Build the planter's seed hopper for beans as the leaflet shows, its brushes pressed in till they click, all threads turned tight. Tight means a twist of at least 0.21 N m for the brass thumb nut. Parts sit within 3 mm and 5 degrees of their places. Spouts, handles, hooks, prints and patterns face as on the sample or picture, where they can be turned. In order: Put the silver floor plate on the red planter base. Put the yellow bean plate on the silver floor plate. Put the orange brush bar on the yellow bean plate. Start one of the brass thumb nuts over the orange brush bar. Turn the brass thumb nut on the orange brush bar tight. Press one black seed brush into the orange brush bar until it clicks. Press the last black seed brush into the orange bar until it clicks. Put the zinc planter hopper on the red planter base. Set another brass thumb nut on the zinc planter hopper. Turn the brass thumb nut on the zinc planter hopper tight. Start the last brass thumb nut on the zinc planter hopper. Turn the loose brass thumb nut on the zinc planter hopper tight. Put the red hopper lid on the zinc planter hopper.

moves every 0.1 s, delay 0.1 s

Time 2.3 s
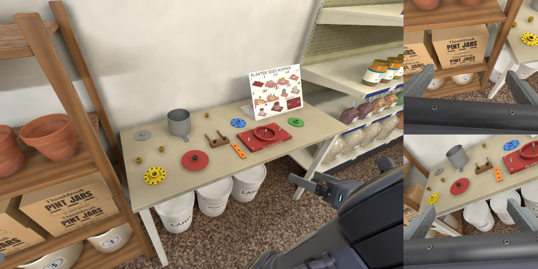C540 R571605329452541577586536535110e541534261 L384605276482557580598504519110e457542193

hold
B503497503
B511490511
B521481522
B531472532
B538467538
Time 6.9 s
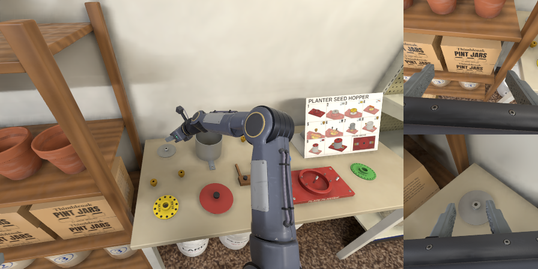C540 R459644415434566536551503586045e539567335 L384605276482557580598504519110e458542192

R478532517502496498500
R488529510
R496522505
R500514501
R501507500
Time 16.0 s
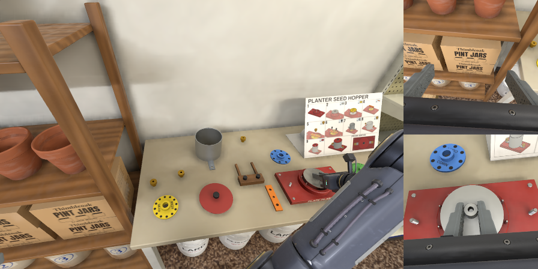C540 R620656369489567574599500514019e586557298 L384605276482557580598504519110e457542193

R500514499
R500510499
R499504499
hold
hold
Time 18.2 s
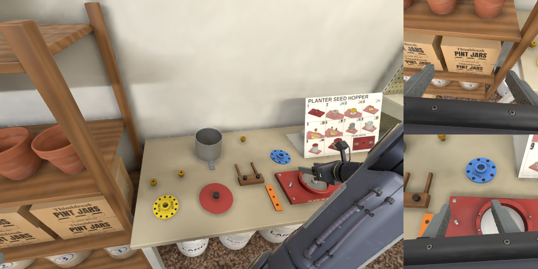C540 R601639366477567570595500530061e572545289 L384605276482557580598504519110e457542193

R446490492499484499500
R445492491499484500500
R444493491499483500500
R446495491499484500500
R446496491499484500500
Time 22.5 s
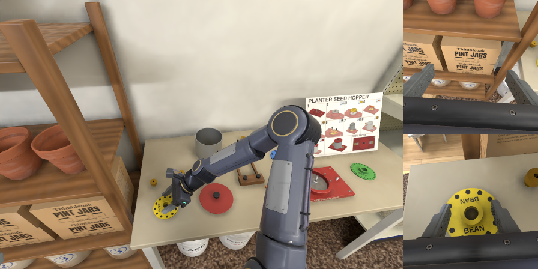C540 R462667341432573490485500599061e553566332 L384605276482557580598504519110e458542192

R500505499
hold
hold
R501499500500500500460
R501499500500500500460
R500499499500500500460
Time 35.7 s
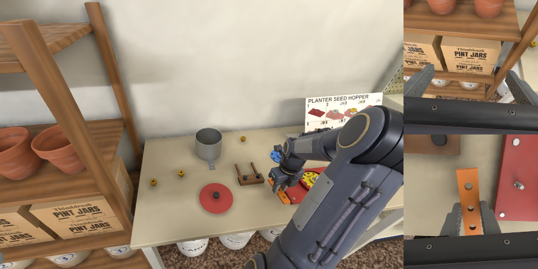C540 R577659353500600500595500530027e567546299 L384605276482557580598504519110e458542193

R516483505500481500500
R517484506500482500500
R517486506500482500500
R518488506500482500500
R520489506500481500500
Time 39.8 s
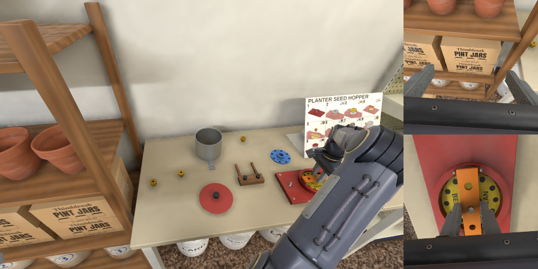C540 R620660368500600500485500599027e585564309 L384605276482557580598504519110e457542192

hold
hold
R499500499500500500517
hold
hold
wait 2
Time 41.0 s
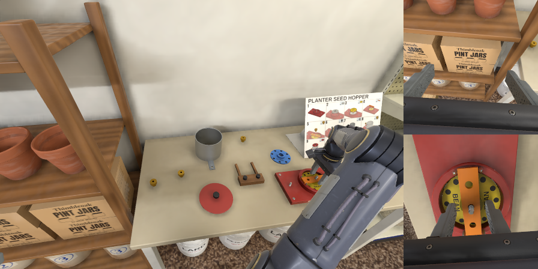C540 R620659367500600499485500599044e585563309 L384605276482557580598504519110e457542192

R484463501500493500506
R470465502500486500500
R459470503500478500500e486482485
R453476504500472500500e488484486
R450482504500468500500
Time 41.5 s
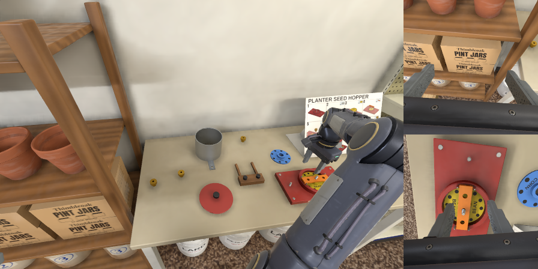C540 R606642369500600500460500592050e579554303 L384605276482557580598504519110e457542192

R449486504500467500500
R449488504500467500500
R448490504500466500500
R447492504500467501500
R448494504500468501500
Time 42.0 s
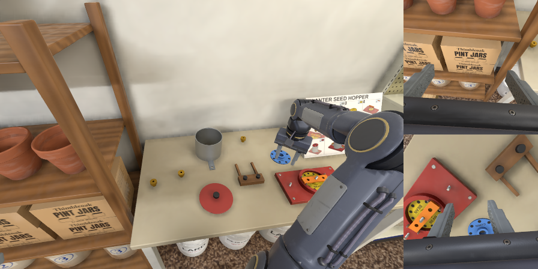C540 R578636371501600500414500550050e572549299 L384605276482557580598504519110e457542192

R447495504500467500500
R447497504500466500500
R449498504499468500500
R447499504499467501500
R447500505500467501500e498509518
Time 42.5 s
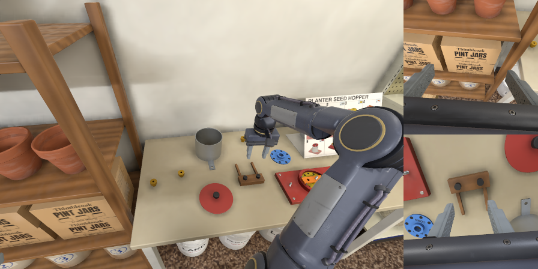C540 R553634374501600500400501497050e569549302 L384605276482557580598504519110e457542192

R448501504501467500500
R449502504500468500500
R446503504500466501500
R448505504500467501500
R449507504500468500500
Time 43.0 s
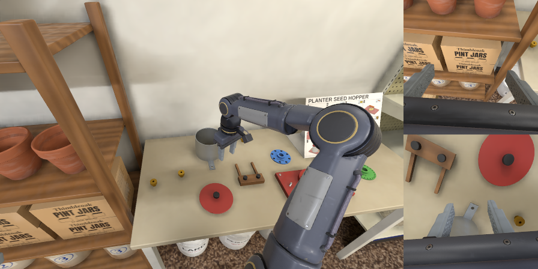C540 R521635376500600500426500433050e566554314 L384605276482557580598504519110e458542192

R448508504500467500500
R449510504500467500500e480521530
R449513504501467501500e478523530
R451516503501467501500
R454520503500470500500
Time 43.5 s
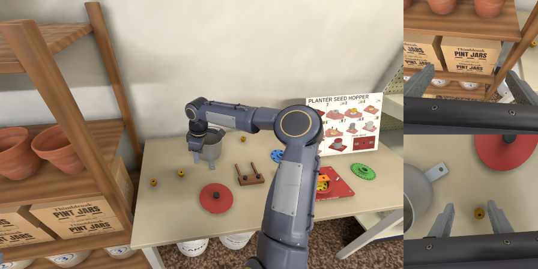C540 R496640379500600499473500404050e555564330 L384605276482557580598504519110e458542192

R458524503500475500500
R467527502501483501500
R480526500501491501500
R492521500500496500500
R497516500
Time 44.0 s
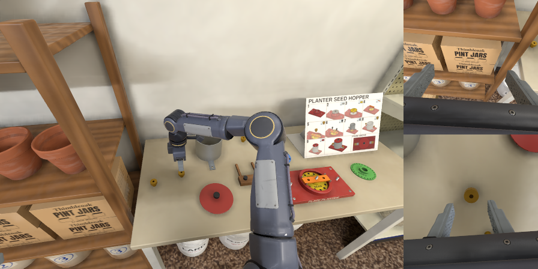C540 R476654380500600500513500401050e541576341 L384605276482557580598504519110e458542192

R499510500
hold
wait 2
R501499499
R501500499
R501504498
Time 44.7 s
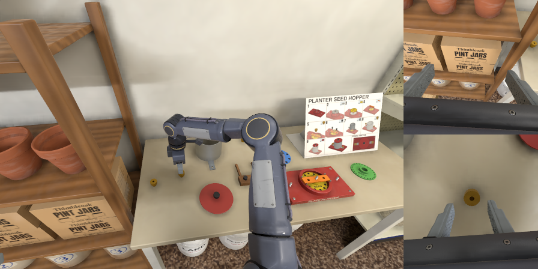C540 R475659380500600499515499401050e540578342 L384605276482557580598504519110e458542192

R501509498
R502515498e502508504
R502519498e503510505
R502517498
R501511499
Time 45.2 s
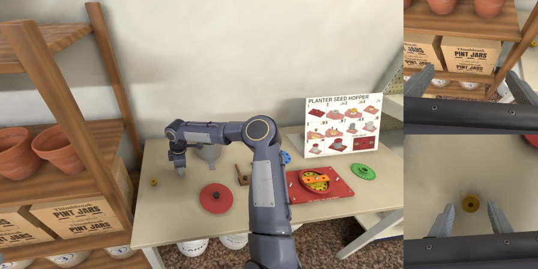C540 R476665380500600499515499401050e540581344 L384605276482557580598504519110e458542192

R500505499
hold
hold
R501499500501500500460
R501499500501500500460
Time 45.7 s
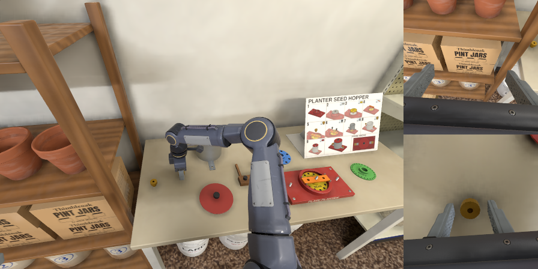C540 R476668380500600499515499401050e540583344 L384605276482557580598504519110e458542192

R500499499500500500460
hold
hold
R501499499500500500465
hold
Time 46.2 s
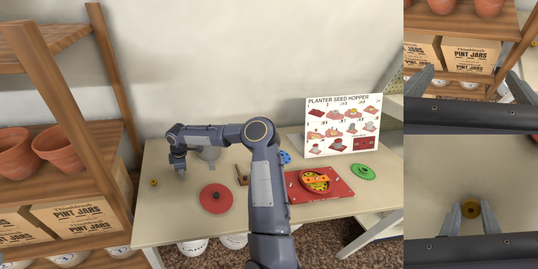C540 R476668380500600500515500401029e540582344 L384605276482557580598504519110e458542192

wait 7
R501500500
hold
hold
R501493499
R503485499
R509474498
R519466497500498500500
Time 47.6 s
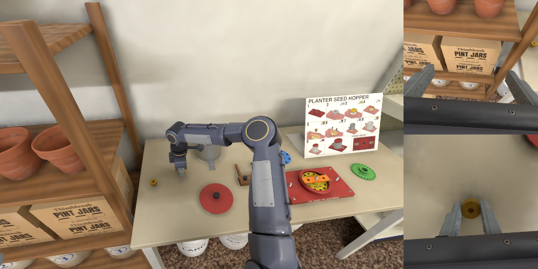C540 R477666380500600500515500401028e541581343 L384605276482557580598504519110e458542192

R532464497500496500500
R541467496500495501500e535481481
R547473495500494500500
R551476495500493500500
R551480495499493500500
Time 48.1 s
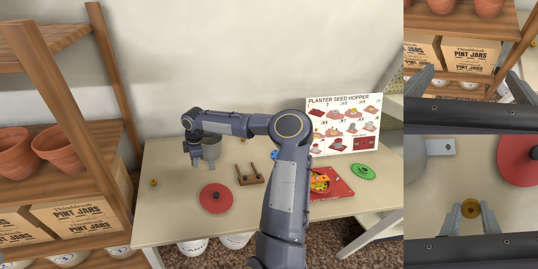C540 R492650379500600500521500402028e556570334 L384605276482557580598504519110e458542192

R551483495499493499500
R552485495500493499500
R552486494500494500500
R553487494500494500500e523489471
R553489495500493500500
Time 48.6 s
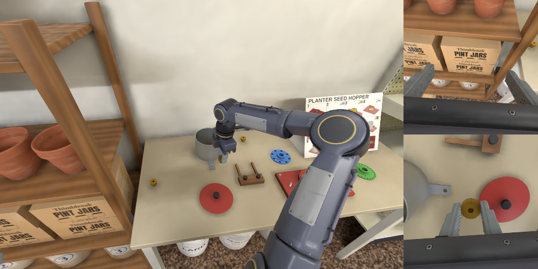C540 R523639376500600500534500406028e571560318 L384605276482557580598504519110e458542192

R554491495500493500500
R554492495500493500500
R553492494500493499500
R553494495500493499500
R554495495500493500500e510498483
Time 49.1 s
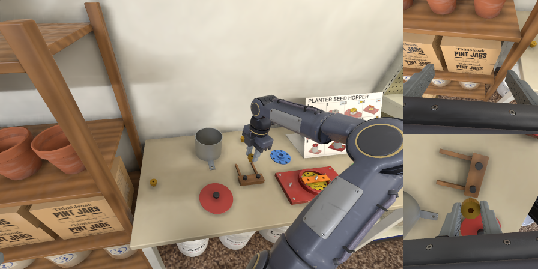C540 R549635374499600500545500411028e579555304 L384605276482557580598504519110e457542192

R554497495500493500500e511501485
R555498494500493499500e510502487
R554499494500493499500
R555502494500493500500
R553504495500493500500
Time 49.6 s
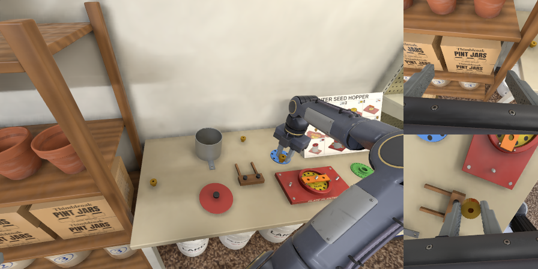C540 R579633372500600500557500418028e585555296 L384604276482557580598504519110e457542192

R553507495500493499500
R553510495500493499500
R550516495500494500500
R545521495500495500500
R531524497
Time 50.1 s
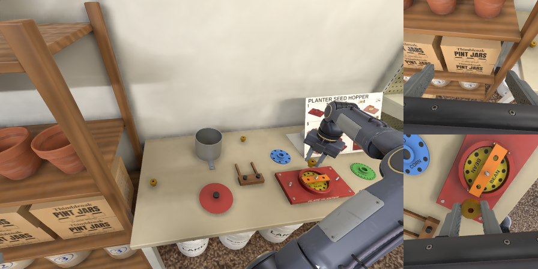C540 R611639369499600499568500426028e593563295 L384604276482557580598504519110e457542192

R519524498500499499500e514516501
R508519498e510511500
R502512499
R499506499
hold
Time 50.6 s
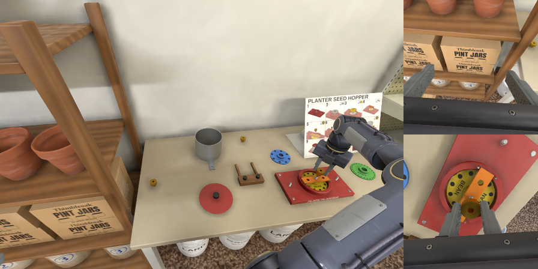C540 R621650368500600499570500428028e599570296 L384605276482557580598504519110e457542192

hold
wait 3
R498498500
hold
hold
R499499499
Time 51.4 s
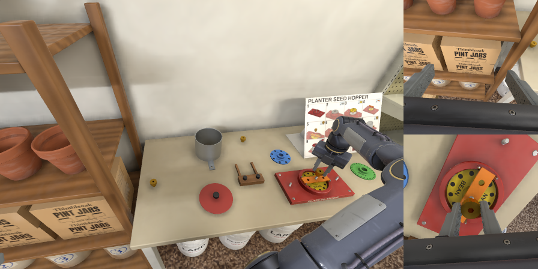C540 R620651368500600499569500428028e599571296 L384605276482557580598504519110e457542192

hold
R499499499
R499501498
R500503498
R500505498
R499506499
R499508499
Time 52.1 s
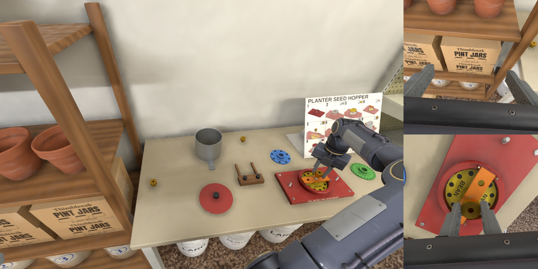C540 R620653368500600499569500428028e600571296 L384605276482557580598504519110e457542192

R499508499501502500500
R499505499501515500500
R499501499500530500500
R499501499500542500500
R498501499500550500500
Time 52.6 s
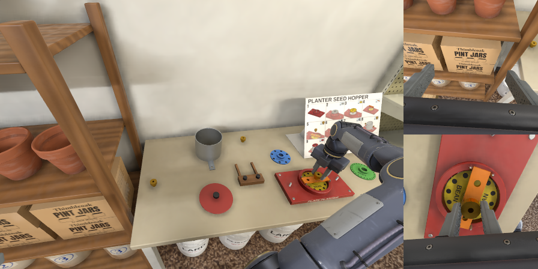C540 R621655368500600500544500410028e599571297 L384605276482557580598504519110e457542193

R498501499500552500500
R498501499500553500500e494496504
R498501499500553500500
R499501500500554500500
R499501500500554500500
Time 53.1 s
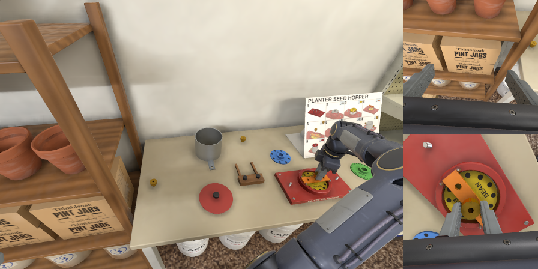C540 R621655368500600500451500413028e595567300 L384605276482557580598504519110e457542193

R499501500500554500500
R499501500500553500500
R499501500500554500500e495497504
R499501500500554500500
R499501500500553500500
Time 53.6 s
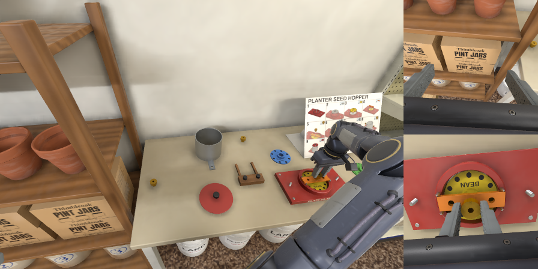C540 R621655368500600500400500494028e592565303 L384605276482557580598504519110e457542193

R499501500500552500500
R499500500500553500500
R499500500500553500500e494498504
R499500500500554499500
R499500500500552499500
